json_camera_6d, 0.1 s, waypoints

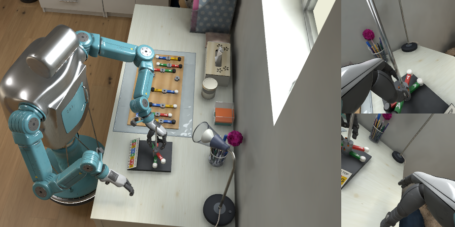R -223 322 1608, -3 57 82, 94 30 -17, 96, tips 15 -12 123, 21 106 124, 4 106 125. L -67 156 1753, -13 86 50, -97 -20 10, 21, tips 15 -21 124, 15 -73 126, 6 -43 73. Base. Camera 1630, 3 -57 -82
{"right": {"position": [-0.223, 0.322, 1.608], "rotation": [0.343, -0.765, 0.545, 0.939, 0.299, -0.171], "gripper": 0.096, "thumb": [0.015, -0.012, 0.123], "index": [0.021, 0.106, 0.124], "middle": [0.004, 0.106, 0.125]}, "left": {"position": [-0.067, 0.156, 1.753], "rotation": [-0.188, 0.476, -0.859, -0.974, -0.203, 0.101], "gripper": 0.021, "thumb": [0.015, -0.021, 0.124], "index": [0.015, -0.073, 0.126], "middle": [0.006, -0.043, 0.073]}, "base": [0.000, 0.000, 0.000]}

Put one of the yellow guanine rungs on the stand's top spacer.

{"right": {"position": [-0.223, 0.321, 1.608], "rotation": [0.344, -0.765, 0.545, 0.938, 0.302, -0.169], "gripper": 0.096, "thumb": [0.015, -0.012, 0.123], "index": [0.021, 0.106, 0.124], "middle": [0.004, 0.106, 0.125]}, "left": {"position": [-0.064, 0.135, 1.753], "rotation": [-0.182, 0.484, -0.856, -0.975, -0.199, 0.095], "gripper": 0.022, "thumb": [0.015, -0.021, 0.124], "index": [0.015, -0.072, 0.125], "middle": [0.006, -0.043, 0.073]}, "base": [0.000, 0.000, 0.000]}
